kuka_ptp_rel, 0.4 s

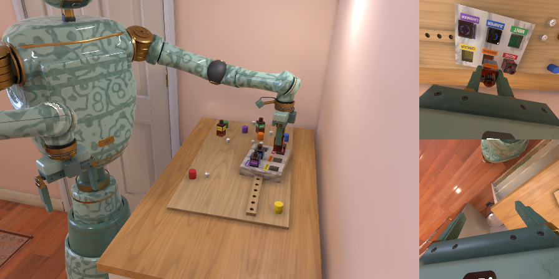R joints 84 57 -93 129 -133 102 -139, 346 -224 1027, 0 0 -100, 0 100 0, 110. L joints 61 45 -43 57 98 -117 59, 539 466 992, -2 0 -100, -31 95 1, 31. Torso joints 422. Base. Camera 1047 -494 1526, -59 67 -45, 75 66 0

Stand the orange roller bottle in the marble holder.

R: PTP_REL {A1 -0.04, A2 0.04, A3 0.00, A4 -0.17, A5 0.07, A6 -0.10, A7 -0.17}
L: PTP_REL {A1 -0.51, A2 -2.27, A3 -0.29, A4 -4.04, A5 -3.42, A6 3.97, A7 -3.06}
L: GRIP(26.0)
